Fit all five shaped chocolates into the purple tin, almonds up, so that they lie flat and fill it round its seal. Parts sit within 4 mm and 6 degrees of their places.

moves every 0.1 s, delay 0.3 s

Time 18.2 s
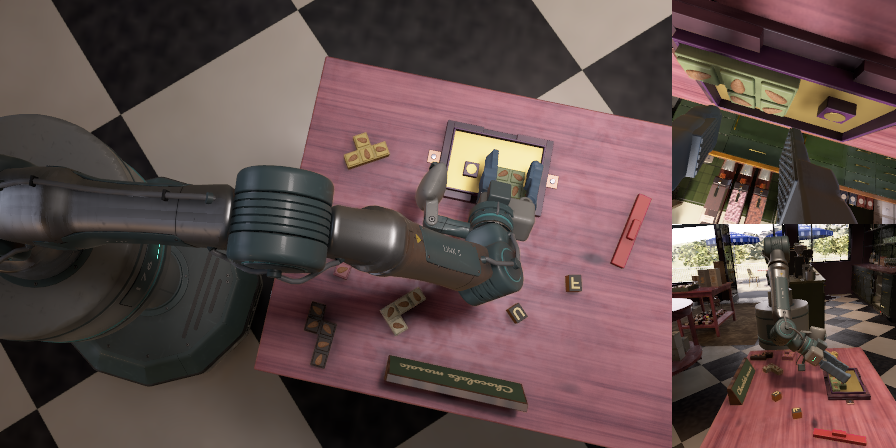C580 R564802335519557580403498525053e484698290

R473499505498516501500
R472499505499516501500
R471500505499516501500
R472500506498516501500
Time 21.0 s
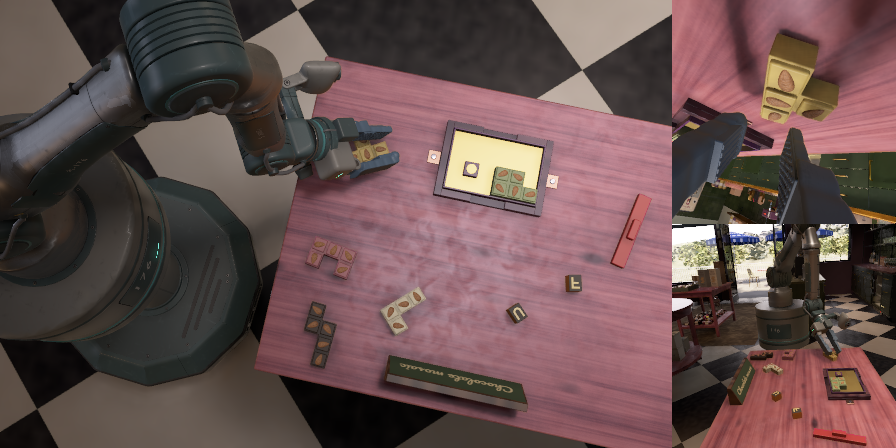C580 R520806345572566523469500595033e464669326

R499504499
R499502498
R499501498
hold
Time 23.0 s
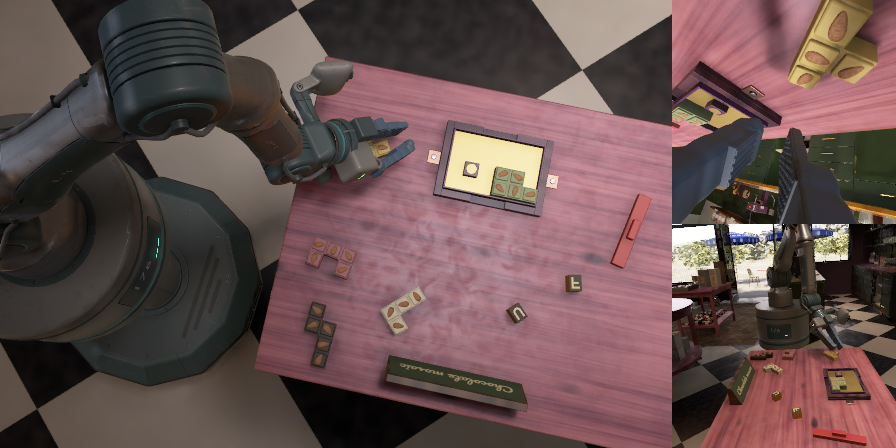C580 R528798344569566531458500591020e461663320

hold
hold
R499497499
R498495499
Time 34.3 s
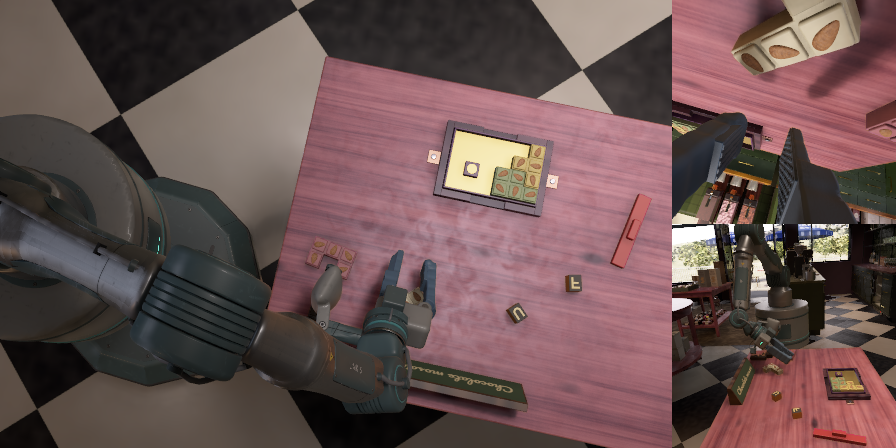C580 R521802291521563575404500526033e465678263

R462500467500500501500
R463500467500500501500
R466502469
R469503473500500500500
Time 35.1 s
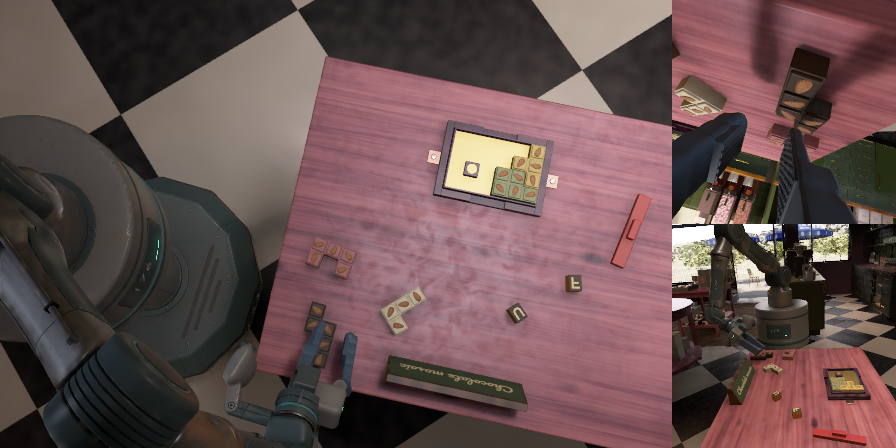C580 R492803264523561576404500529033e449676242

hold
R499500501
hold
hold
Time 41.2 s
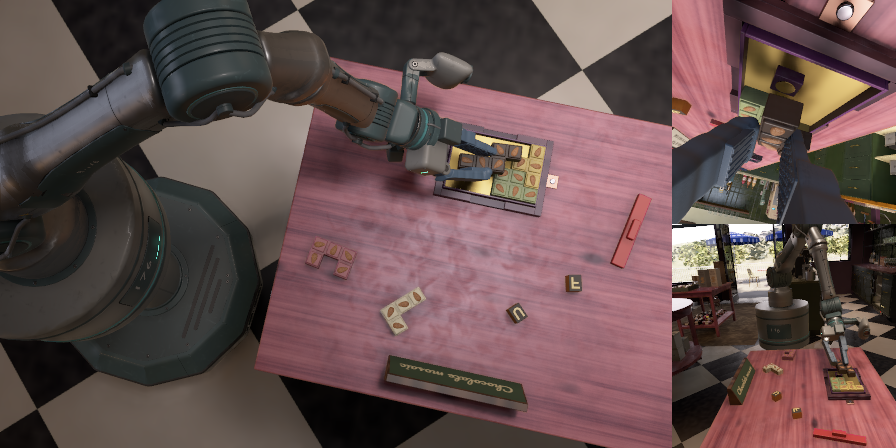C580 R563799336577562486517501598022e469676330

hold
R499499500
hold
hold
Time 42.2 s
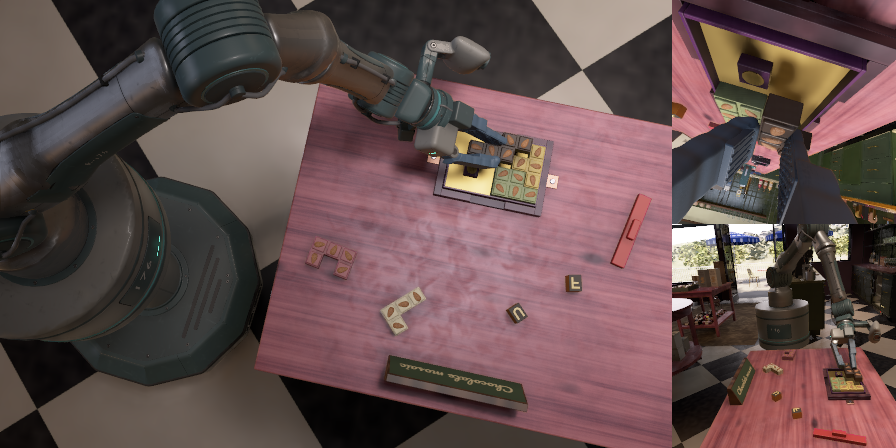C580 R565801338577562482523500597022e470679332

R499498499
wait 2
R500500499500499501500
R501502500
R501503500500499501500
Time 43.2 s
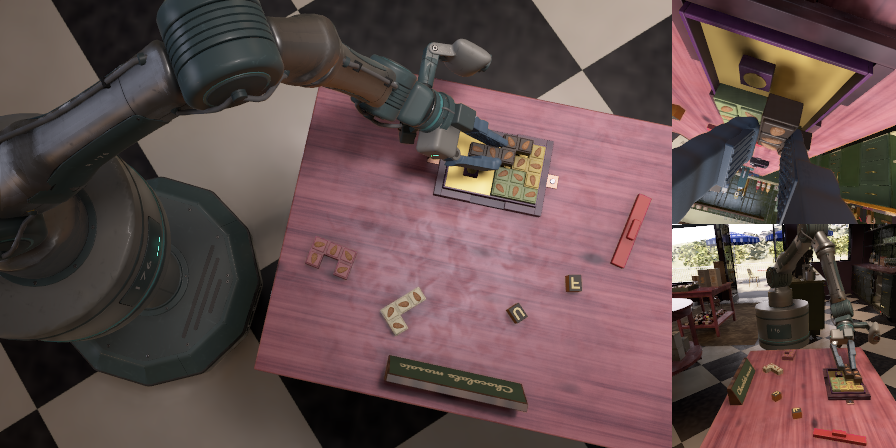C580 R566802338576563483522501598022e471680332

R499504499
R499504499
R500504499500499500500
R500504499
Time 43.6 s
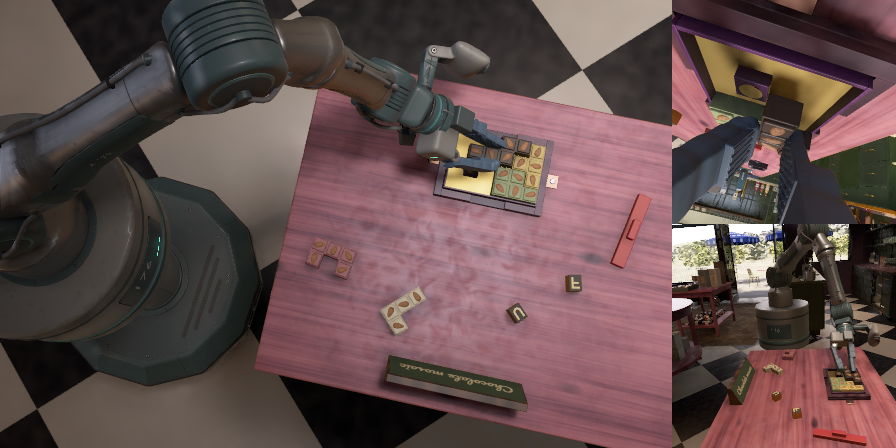C580 R566805338576563483522501598022e472682332

hold
R499500499
hold
hold
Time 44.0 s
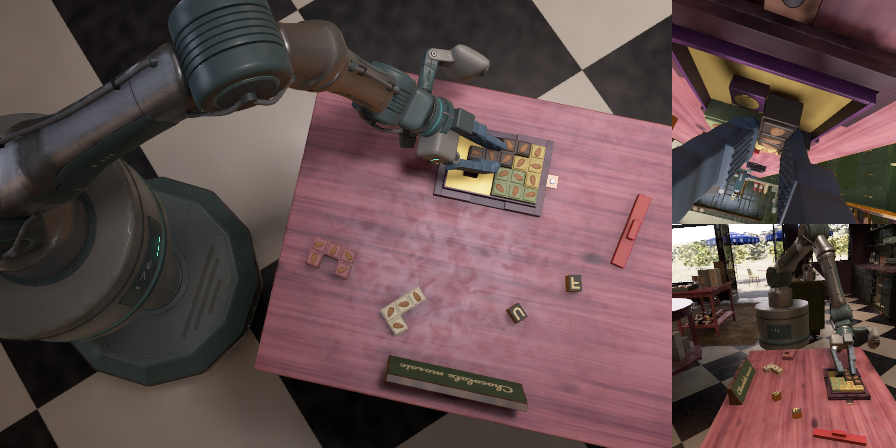C580 R566807338576563483521501598022e473683332

R499498499500500500510
R499498500500500500505
hold
hold
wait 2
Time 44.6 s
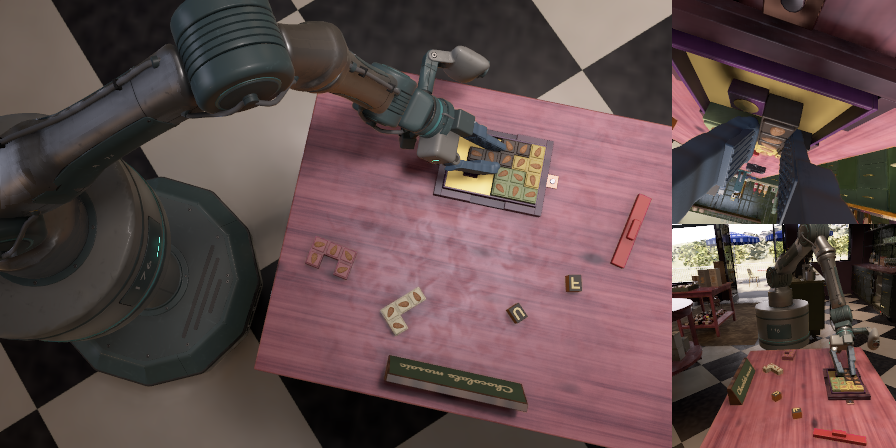C580 R566808338576563483521501598024e473684332

R499496500
R499494500
R498492500
R498490500
R499487500
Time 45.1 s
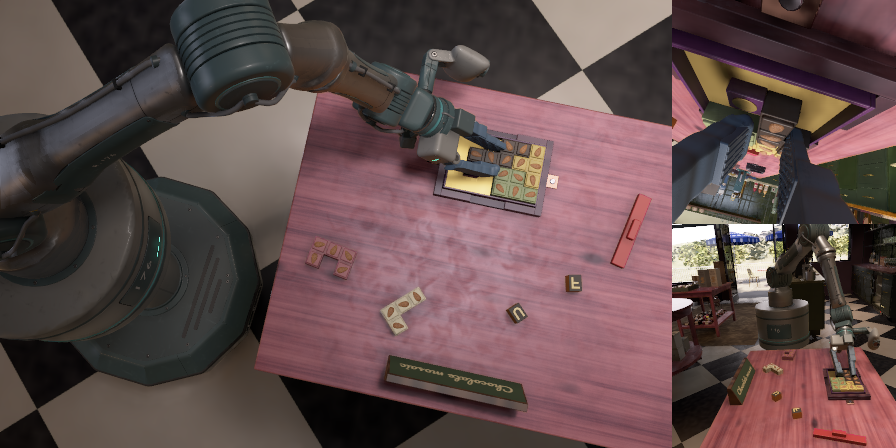C580 R567807338576563483521501598028e472683332

R499488499
R498491497500499499530
R495495493500498499500
R491497488500496500500
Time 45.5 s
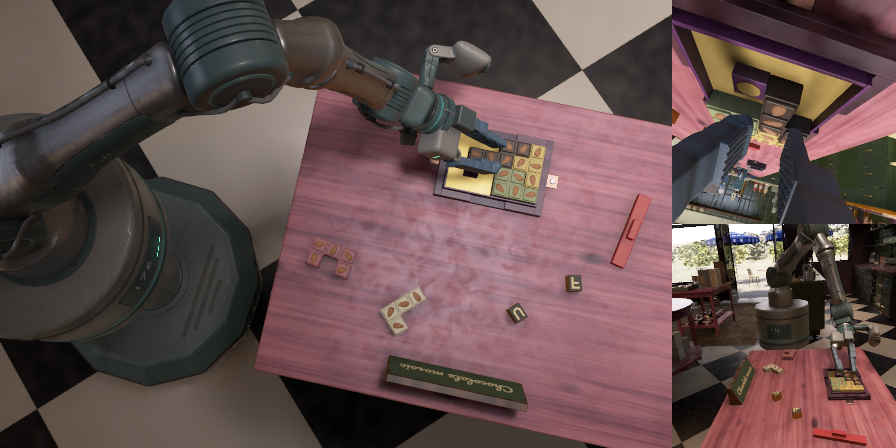C580 R566804338576563483521501598028e471681332

R486498480500494500500
R482498473500491500500
R477499467500489500500
R474499463500488500500
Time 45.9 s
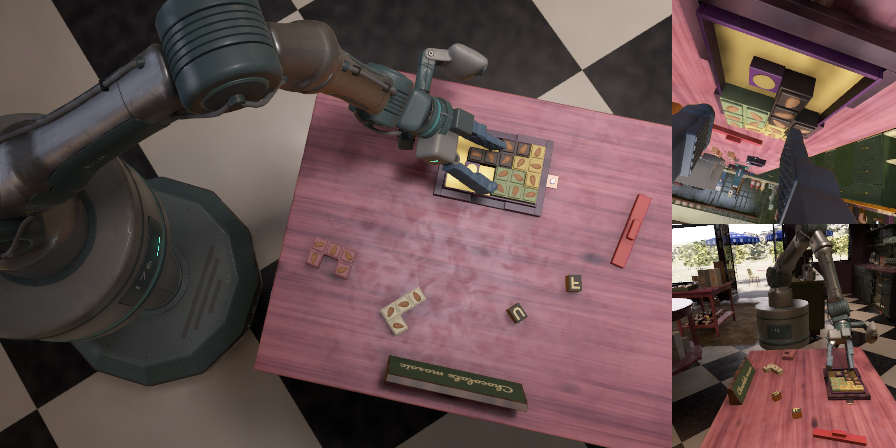C580 R564801335577563487517501599058e470677327

R473499462500487500500
R474499462500487499500
R473500462500487500500
R472499462500487500500
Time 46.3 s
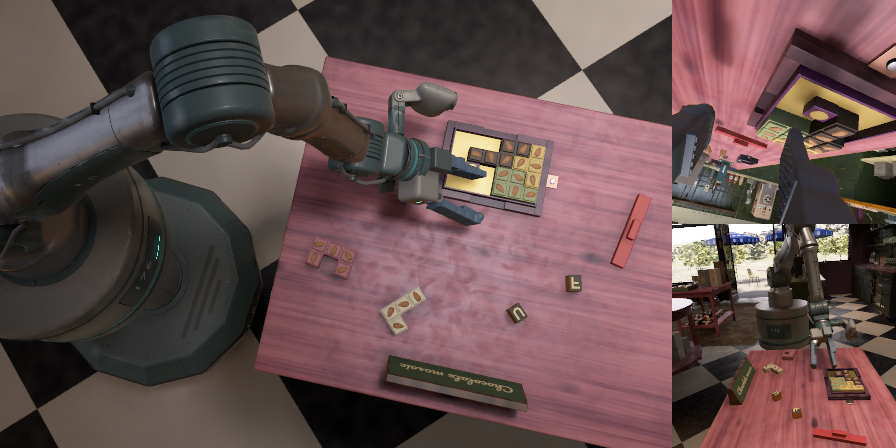C580 R556801323578563498503500600058e470673317

R472498462500487500500
R472499462500487500500
R473500462500486500500
R473500462500486500500
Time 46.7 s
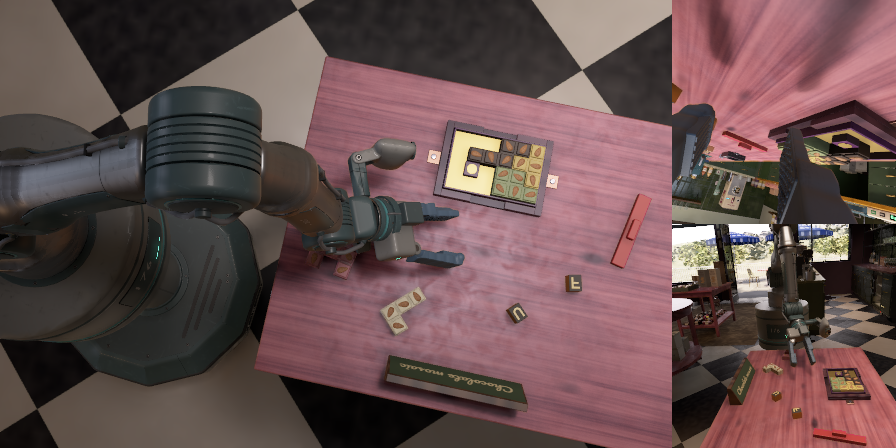C580 R543801305577562515481500598058e468669294

R474501464500488500500
R475503467499489500500
R480505474499490500500
R485505481500493500500
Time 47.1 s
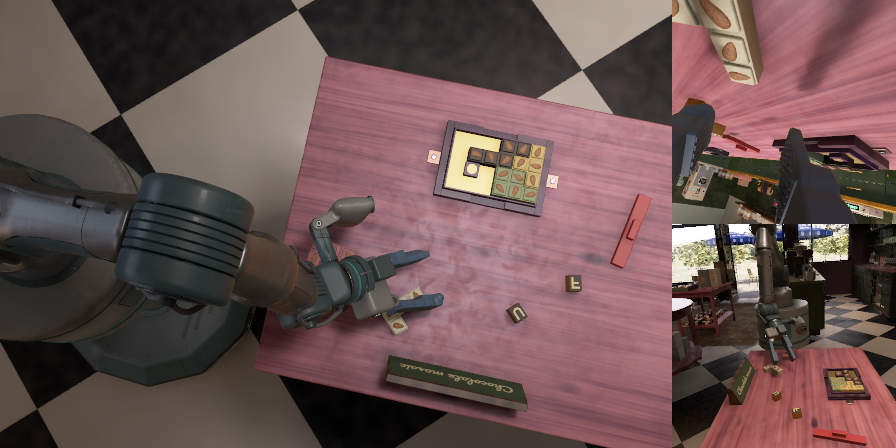C580 R531801289573562530462500592058e463669274

R491504489500496500500
R495502495
hold
hold
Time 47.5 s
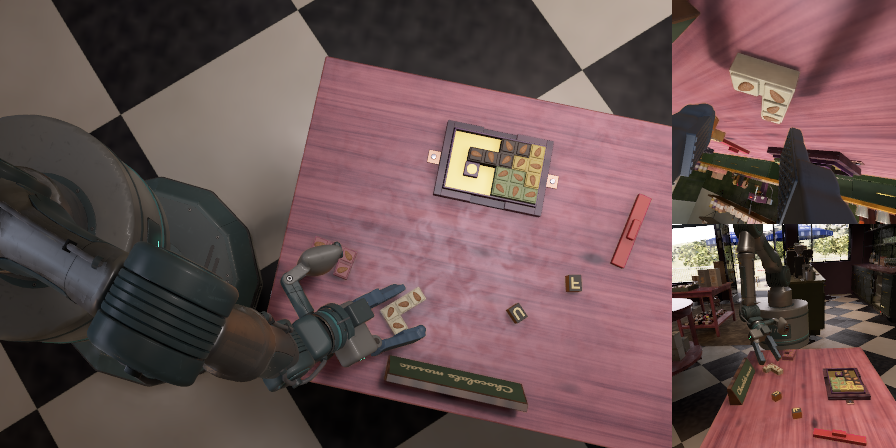C580 R524804279569561539451500587058e460671263

hold
hold
hold
R500500502
hold
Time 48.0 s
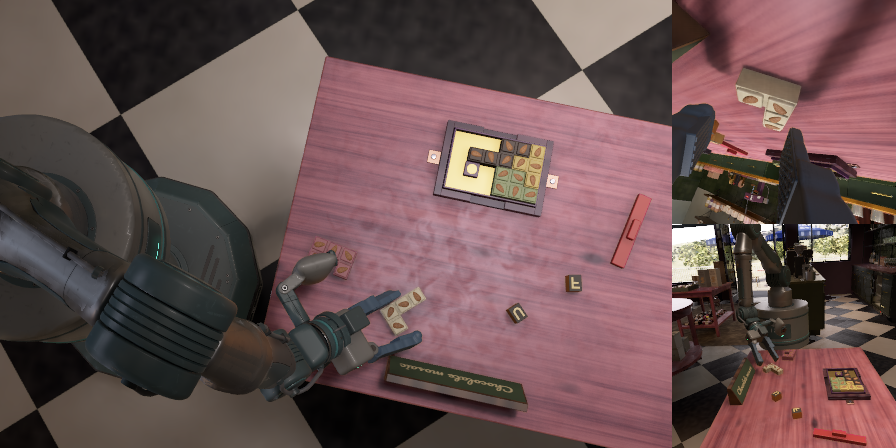C580 R523804278568562539450500587058e460671262

hold
hold
R499503501500499500500
R500506502
R500508502
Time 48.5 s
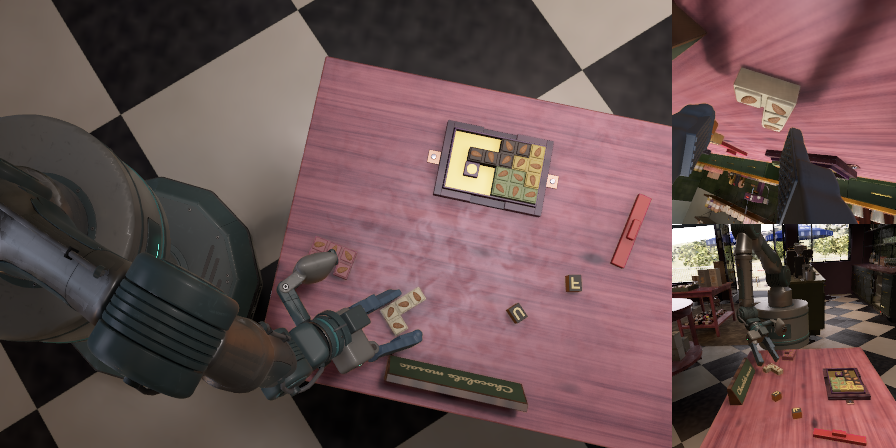C580 R523804278568562539450500587058e460672262

R499508501
R499507500
R499505500
R500502500
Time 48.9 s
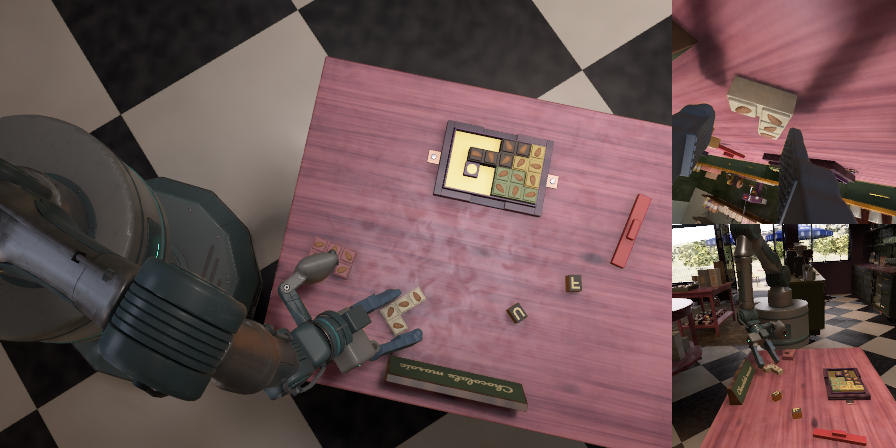C580 R523808279568562540449500586058e462675261

R500501500
hold
hold
R499499500500500500487
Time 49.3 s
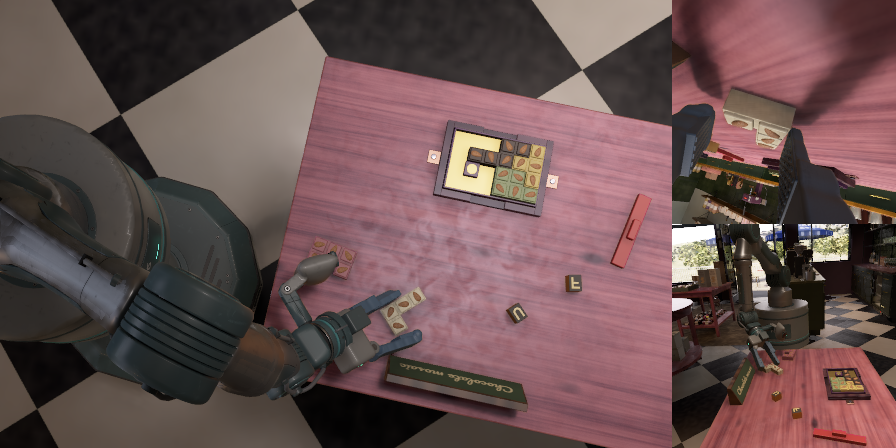C580 R524810278568562540449500586058e463677261

hold
hold
hold
R499497501
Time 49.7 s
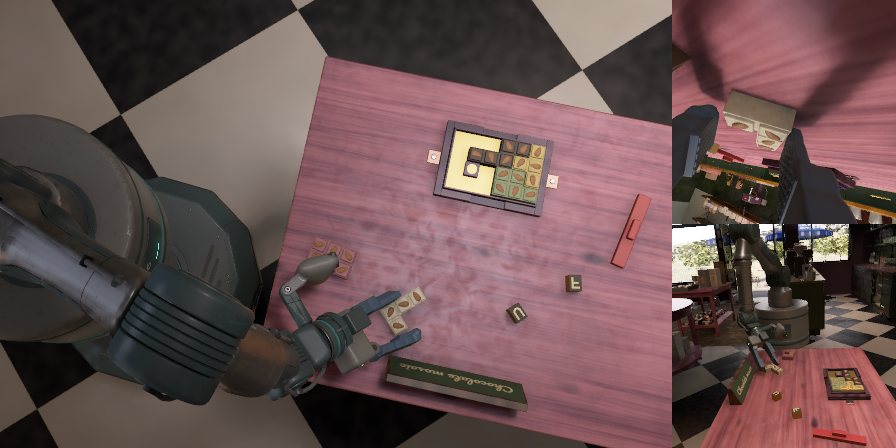C580 R524810278568562540449500586048e463677261

R499492501500500500496
R500484502
R501476505500501500500
R503473510500503500500
R508477518500505500500
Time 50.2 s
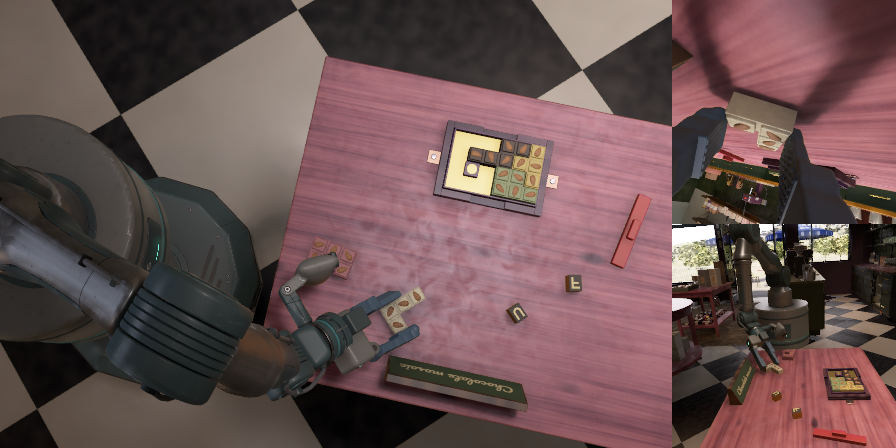C580 R524809278568562540449500586048e463676261

R513485527500508500500
R518493536500511500500
R520497542500513499500
R521498545500514499500
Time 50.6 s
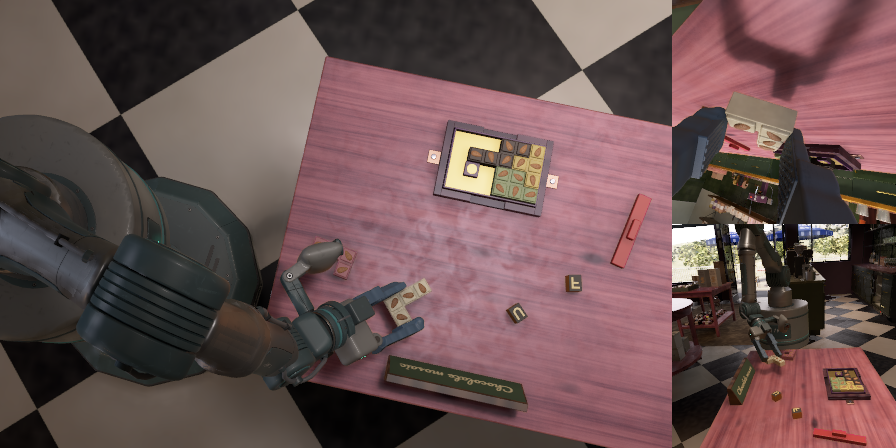C580 R526799284570562536454500589048e459666272

R521498546500514499500
R522498546500514499500
R522498546501515500500
R522498545501515500500
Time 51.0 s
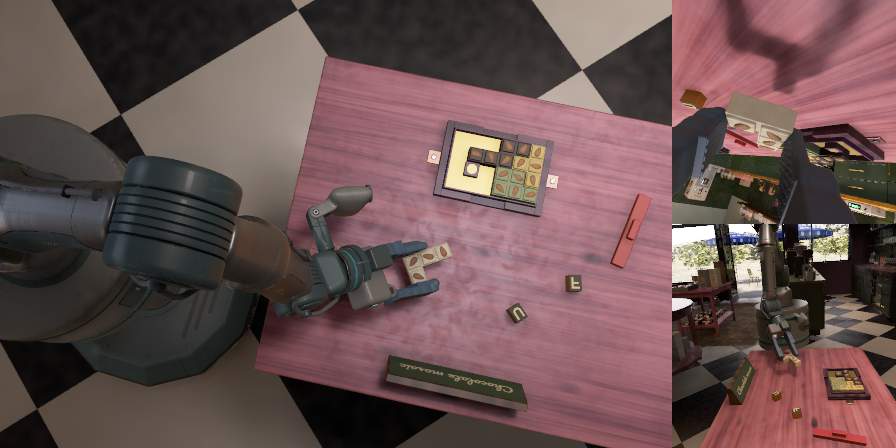C580 R534798299575562524470500595048e464665287

R521498545500515499500
R521498545500515499500
R520499544500514500500
R518500540501513500500
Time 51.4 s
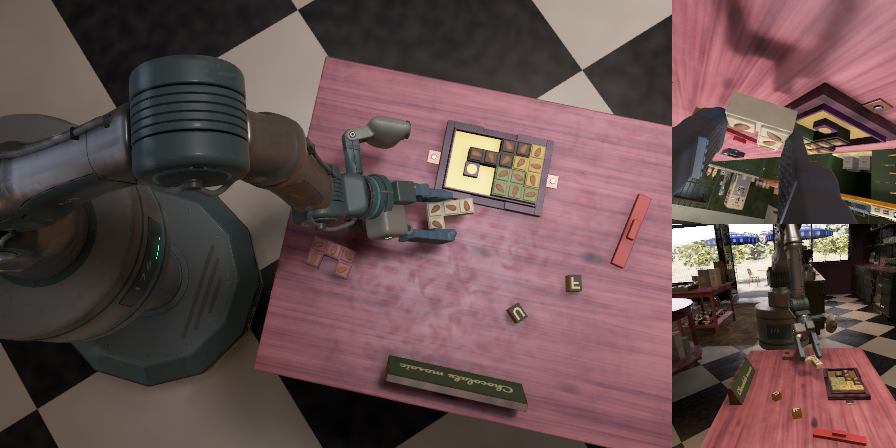C580 R544798318578562507491500600048e466667310

R516502535501512500500
R512503527501509499500
R508503519500506499500
R504502510500504500500
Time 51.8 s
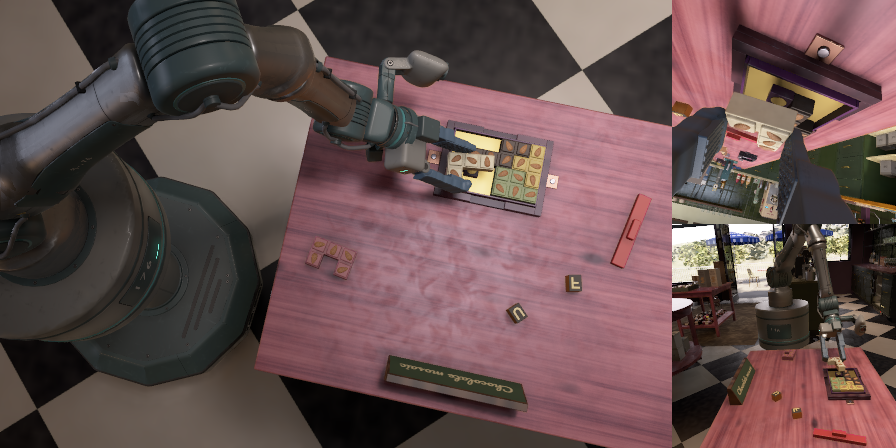C580 R554799339578562489514500599048e466673332

R501500504
hold
R499499499
R499499499
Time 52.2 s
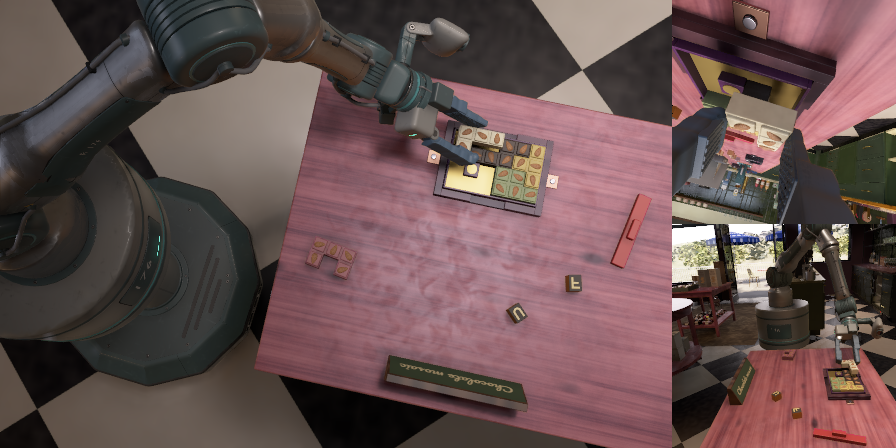C580 R558801346576562482523501597048e466677337

hold
hold
hold
hold
R498498498
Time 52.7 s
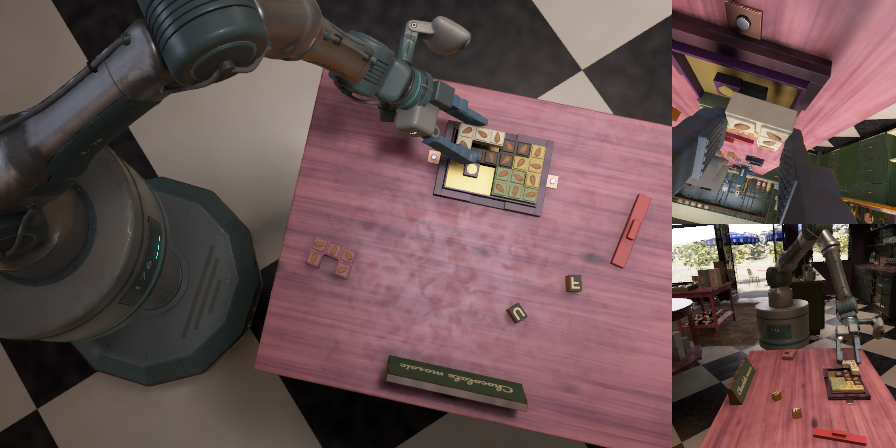C580 R558801346576562482523500597048e466677338

R498498497
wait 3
R499499500
R499501501
R499503501499499499500
R499504500
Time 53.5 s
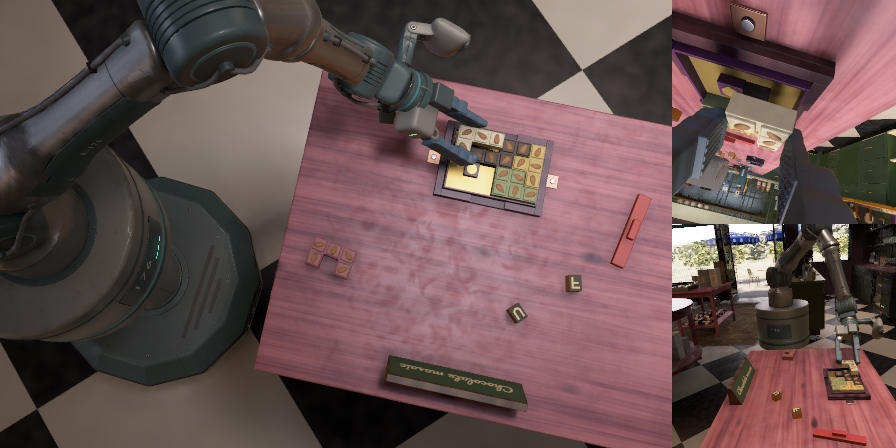C580 R558801346576562482523500597048e466677337

R498504499
R498504499
R499504499
R499504499
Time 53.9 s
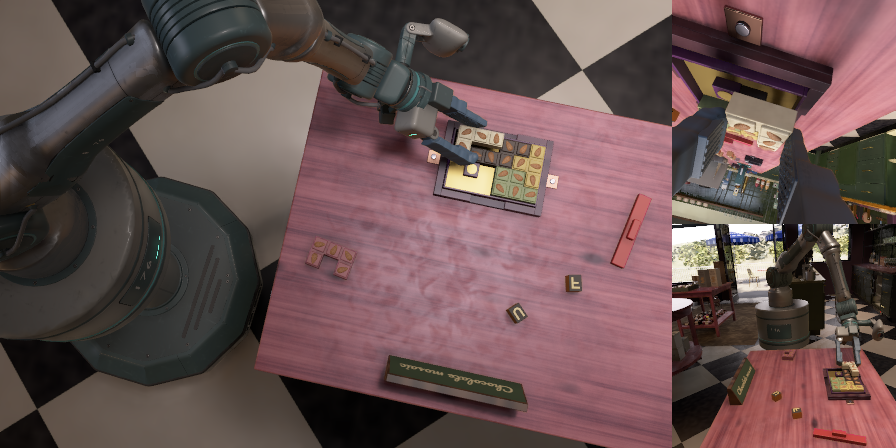C580 R558803346577561482522501598048e467679338

R499504499
R499502499500501500500
R499500500
R499499500
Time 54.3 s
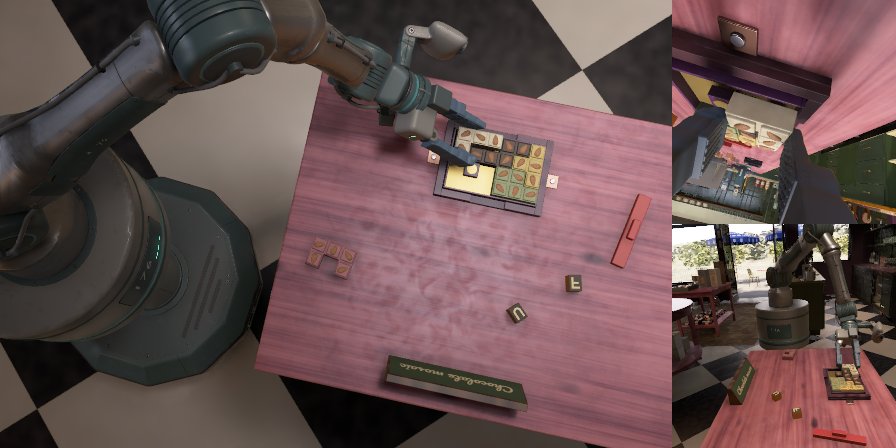C580 R558805346577561482522501598048e468681339

hold
R499499499
hold
hold
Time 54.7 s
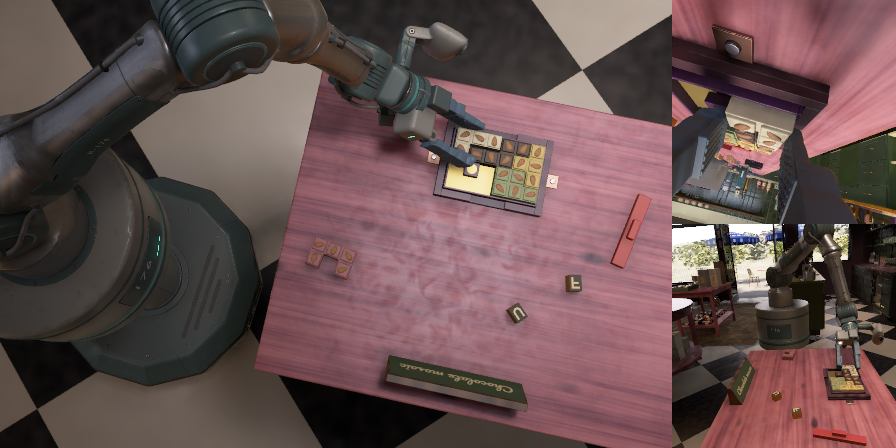C580 R558806346577561481523501597048e469682339

R499498499500501500510
R499498500500501500505
hold
hold
hold
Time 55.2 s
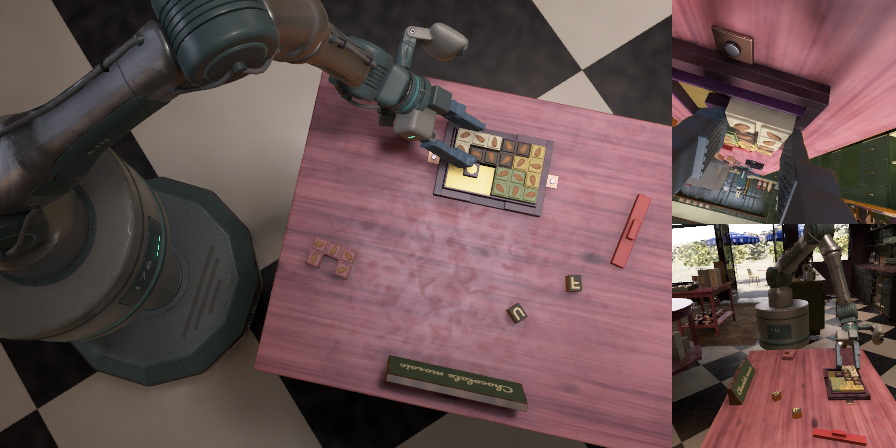C580 R558806346576562481524501597048e469682339

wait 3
R499496500
R499494500
R499492500
R498491500
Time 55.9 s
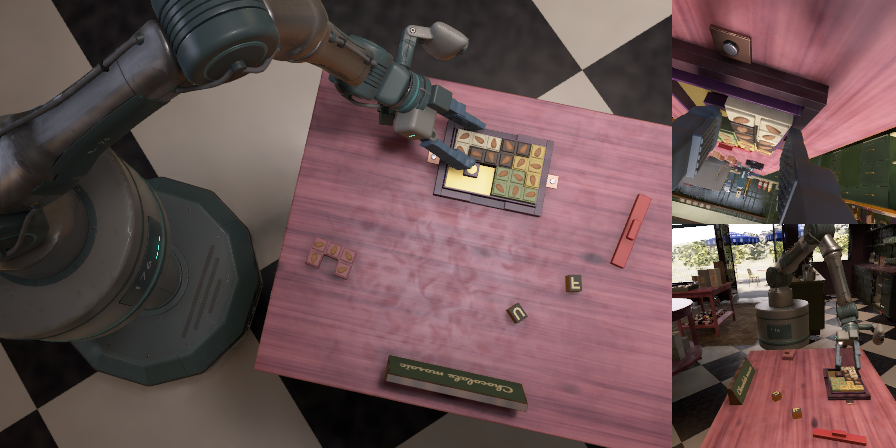C580 R558806346576562480524501597053e468682339

R498489499500499500480
R496491496500497500500
R493493493500495500500
R488496488500492500500
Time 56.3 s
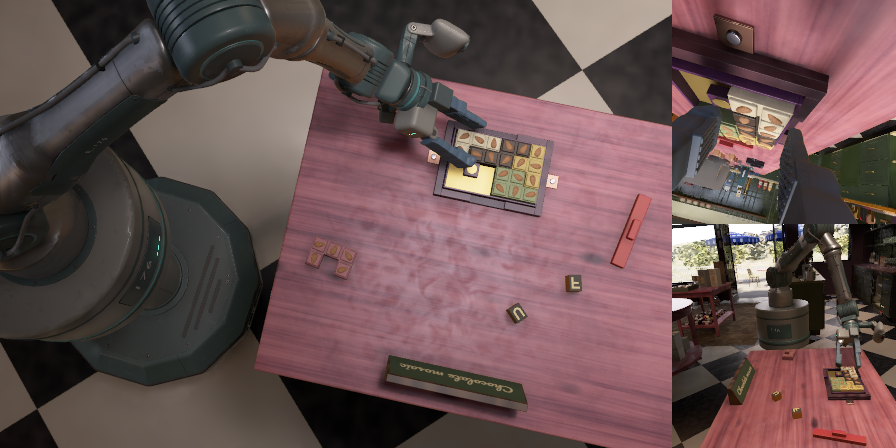C580 R558804346576561480524501597053e468680339

R483498484500489500500
R479499480500486500500
R476499478500483501500
R474499476500482501500
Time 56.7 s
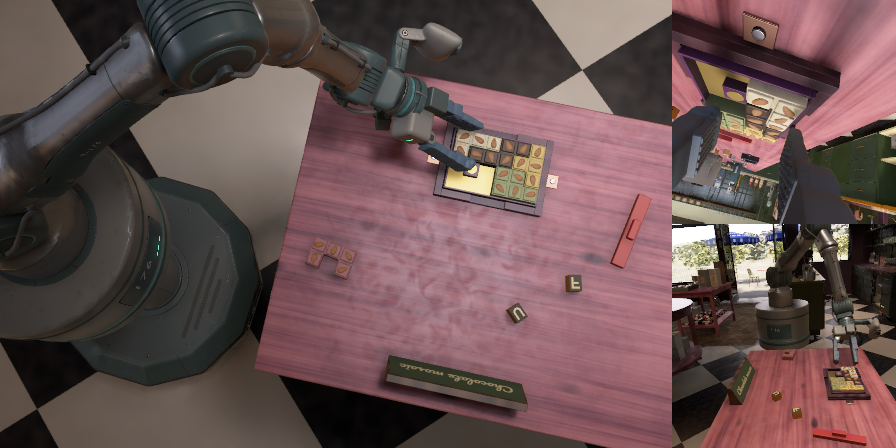C580 R556801344578562486516501599053e466676335

R473499475500482501500
R474499476500482501500
R474499477500481501500
R473499476500481501500
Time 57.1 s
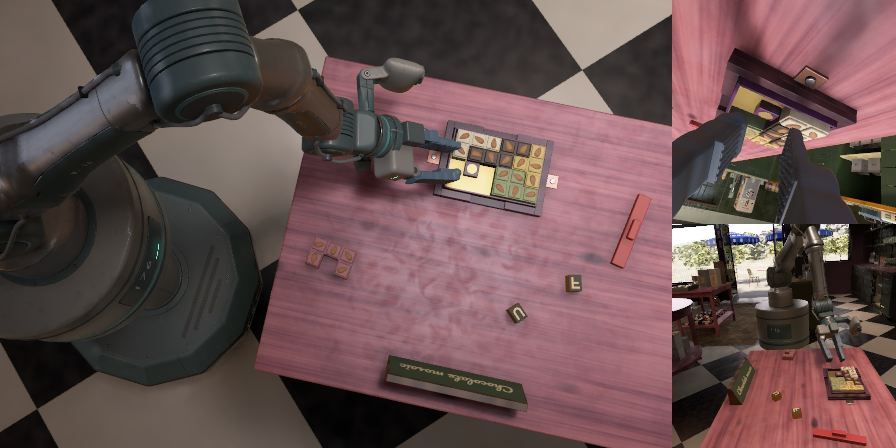C580 R544801334578562508490501599033e467670320

R473499476500481501500
R473499476500482501500
R472500476499482501500
R472500476499481500500
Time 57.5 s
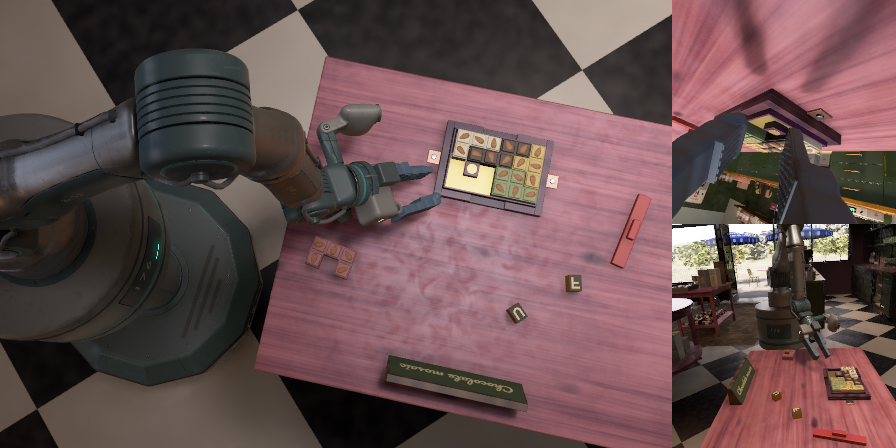C580 R535801326573563526466500594033e467667307

R472500475499481501500
R473500475500481501500
R473499476500481501500
R472500476499481501500
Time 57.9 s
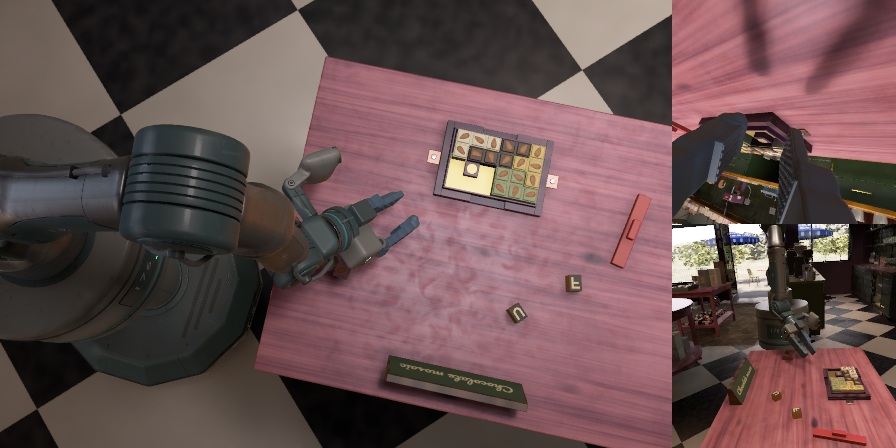C580 R521801314561564546439501579033e464666285

R472500476498482501500
R474502477499483501500
R477503479499484501500
R481505483499487501500
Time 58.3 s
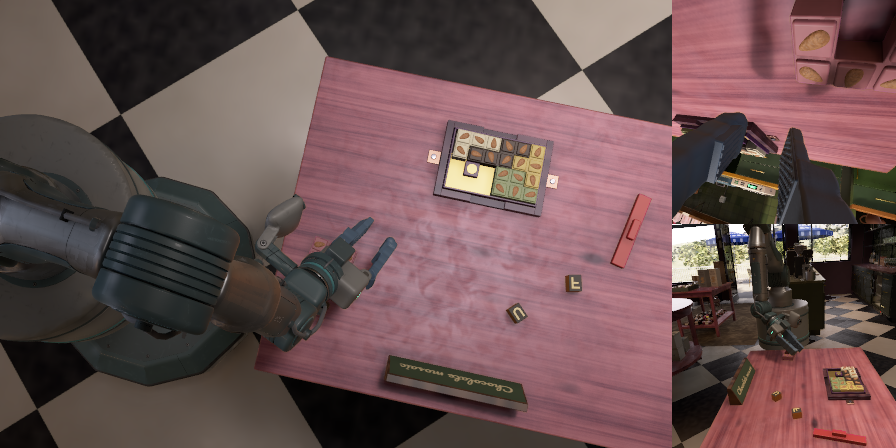C580 R510801304546565561420500560033e460667271

R486505488499490500500
R491504494499494500500
R496502498
R498501500500499500500
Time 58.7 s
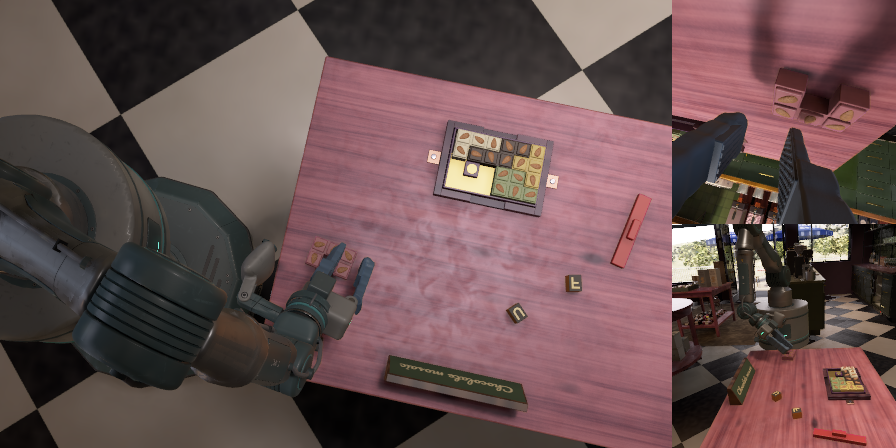C580 R500803296531565569409499542033e458669262

hold
R499500501
hold
hold
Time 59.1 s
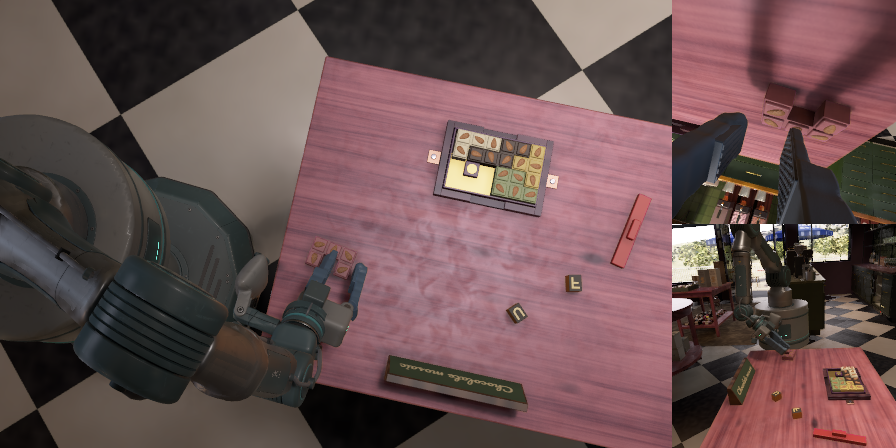C580 R499804294529566570408500538033e458670261

hold
hold
R500499501
R500499502
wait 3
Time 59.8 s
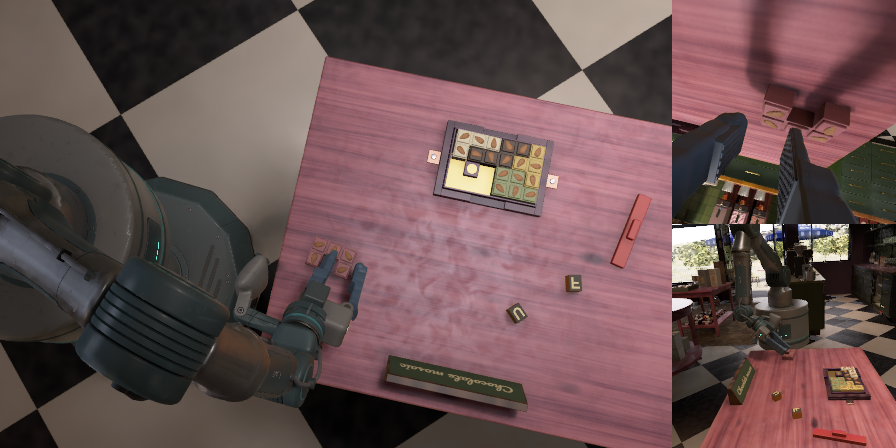C580 R499805295529566570407500538033e458670261

R499502500
R499505500
R500507500500501501500
R500508500
R499507500
